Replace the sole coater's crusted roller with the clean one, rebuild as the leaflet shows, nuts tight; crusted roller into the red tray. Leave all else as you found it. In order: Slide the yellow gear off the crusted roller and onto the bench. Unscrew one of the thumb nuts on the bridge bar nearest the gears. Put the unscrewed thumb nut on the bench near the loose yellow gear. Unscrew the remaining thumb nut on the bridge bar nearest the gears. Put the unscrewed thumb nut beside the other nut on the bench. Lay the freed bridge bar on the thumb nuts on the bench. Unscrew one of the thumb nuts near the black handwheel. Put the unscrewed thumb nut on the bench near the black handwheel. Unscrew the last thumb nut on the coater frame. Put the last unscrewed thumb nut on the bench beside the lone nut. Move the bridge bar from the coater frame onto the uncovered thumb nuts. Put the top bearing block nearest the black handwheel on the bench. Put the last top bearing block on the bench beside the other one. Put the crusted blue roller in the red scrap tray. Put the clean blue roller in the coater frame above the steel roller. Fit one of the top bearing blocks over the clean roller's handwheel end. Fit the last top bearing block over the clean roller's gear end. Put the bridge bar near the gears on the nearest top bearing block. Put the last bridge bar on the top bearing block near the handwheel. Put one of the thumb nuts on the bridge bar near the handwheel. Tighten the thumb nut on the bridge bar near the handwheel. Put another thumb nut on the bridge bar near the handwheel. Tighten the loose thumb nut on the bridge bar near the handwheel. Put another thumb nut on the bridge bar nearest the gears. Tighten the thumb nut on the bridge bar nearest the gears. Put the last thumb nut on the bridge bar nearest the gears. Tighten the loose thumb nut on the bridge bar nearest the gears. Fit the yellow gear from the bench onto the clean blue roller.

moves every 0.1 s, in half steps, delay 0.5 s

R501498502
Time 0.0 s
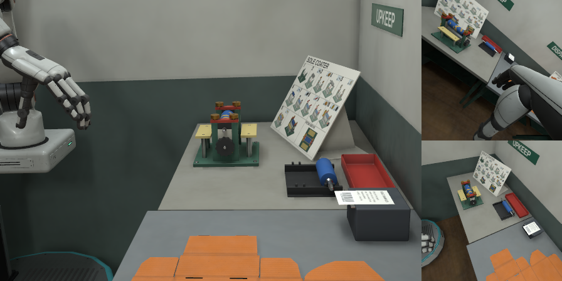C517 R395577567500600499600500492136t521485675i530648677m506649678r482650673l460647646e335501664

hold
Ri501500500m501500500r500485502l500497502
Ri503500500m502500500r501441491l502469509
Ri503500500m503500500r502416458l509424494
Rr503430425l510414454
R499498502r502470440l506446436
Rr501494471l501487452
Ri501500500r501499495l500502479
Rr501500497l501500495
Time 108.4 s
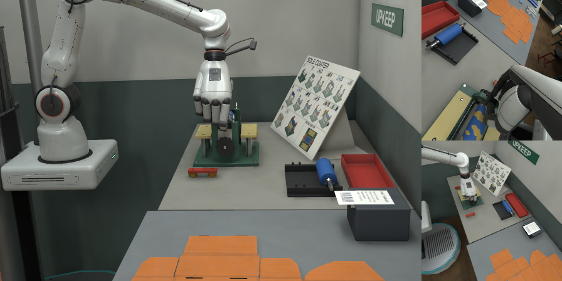C517 R502603635503594533490533406008t524545654i525588656m509561606r486557594l470556585e401498651

Rt501502498i501497498m500500496r500500496l501500496
Rt501504498i501496498m500499495r500500496
Ri500496498m500500495r500500496l501500496
Rt500505498i500495498m500500495r500500496l501501496
Rt500506498m500500495r500500496
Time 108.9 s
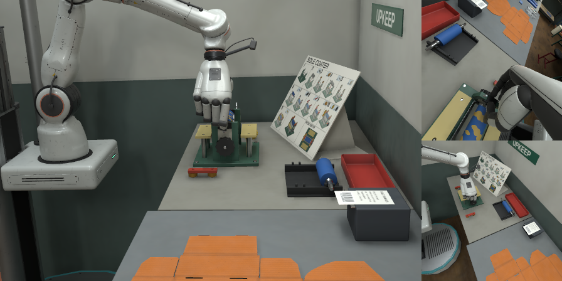C517 R502603635503594533490533406005t524548655i525586657m509561606r486557594l470556585e401498651

Ri501494498m500500496r500501496l500501497
R498496499m500500496r500501496l500501497
R498492499498500501500m500500496r500501496l500501497
R498490501494500502500
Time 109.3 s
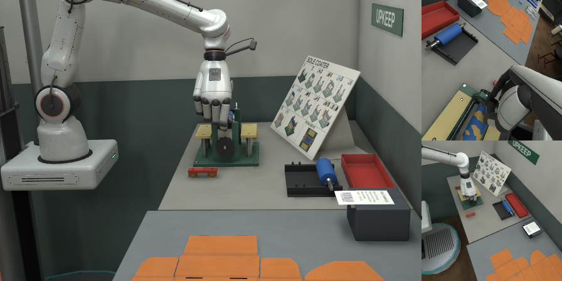C517 R502603635503594533490533406005t525547654i525586656m509561599r486557589l470556580e401498651

R498490501488500501500m500501497r499501497l500501498
R498490501484500500500
R498490501482500501500
R499490502482500503500m500502498r500502499l500501499
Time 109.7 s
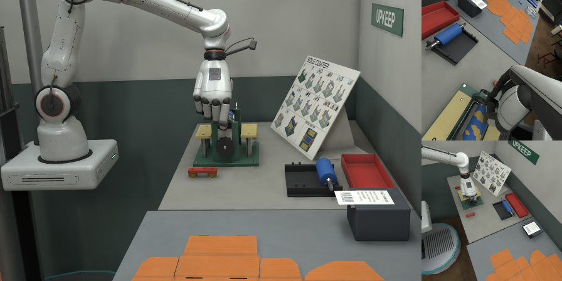C517 R502603635503594533490533406004t524548654i525585657m509561594r486557584l470557576e401498651

R500490500484500502500
R500480500488500501500
R498464499r499502499
R498440494498500501500
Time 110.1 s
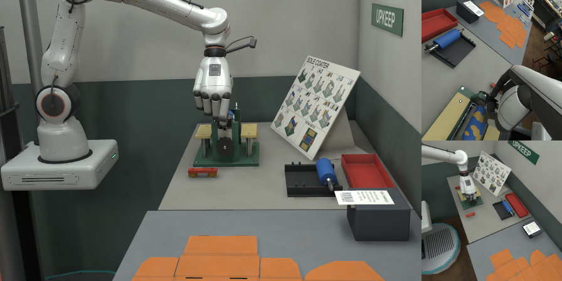C517 R502601634503597524490524403005t524548655i525585657m509562590r486558581l469559573e401498652

R501414487
R508428469
R519476439
R523536425
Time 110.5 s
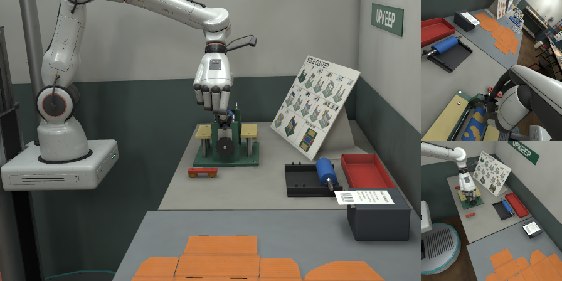C517 R502597634501599513490513401005t524548655i525584657m509564589r486560580l469560572e402498654

R521578430
R516600438
R514610444
R513614449
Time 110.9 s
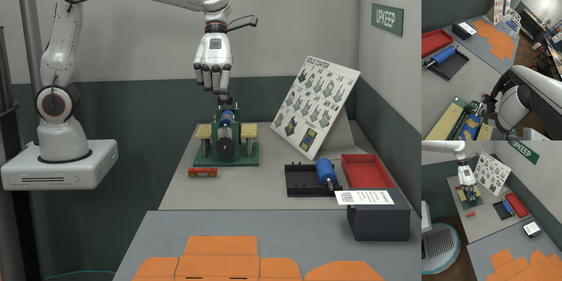C517 R504583629502599512490513401005t524548655i525584657m509564589r485561579l469560572e399497653

R512612453
R509602462
R505586472
R502564483499502496500t500503499i500498499
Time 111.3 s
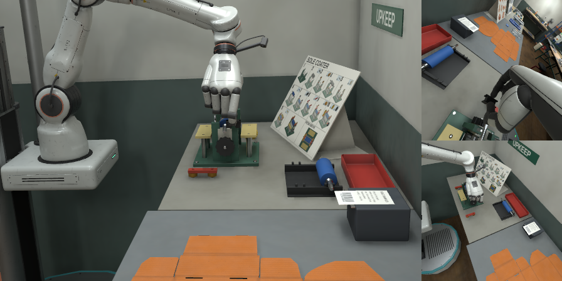C517 R509600614500599513490513401005t524548655i525584657m509564589r485561579l469560572e407500650

R500538492t500499500i500499500
R498520499i500501500
R498506501t500498500i500502500
Rt500497500i499503500
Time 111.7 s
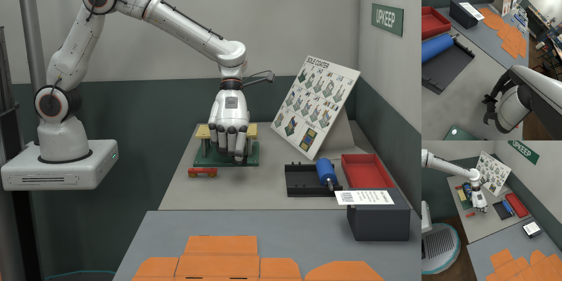C517 R512623605500599513490513401005t524548655i525584657m509564589r485561579l469560572e419506645

Ri499504500m500499505r500499502l500499502
Rm500499508r500497509l501497507
Ri500502500m500499508r500498506l501498505
R498490501m500500509r501496506l501498507
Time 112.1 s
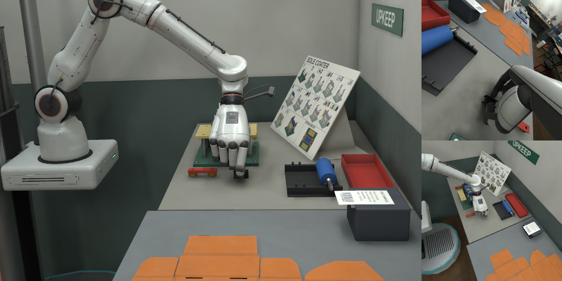C517 R512631603501599513489513401006t524547655i525585657m509564589r485561579l469560572e423509644

R498476501t500501500i500499500m500500508r501498505l501499506
R498458501498482499500m500500503
R499442504493458496500m499500503r500500503
R497428513490438494500r499500502l500500501
